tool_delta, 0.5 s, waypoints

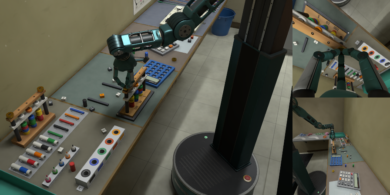R -88 818 1093, -1 100 -1, -36 -1 -93, 8, tips 0 -12 152, 11 6 152, -10 6 152. Base. Camera 1008, 0 63 77, 100 0 0

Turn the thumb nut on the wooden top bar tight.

R501500497501501437502t500500501i501500500m499501500
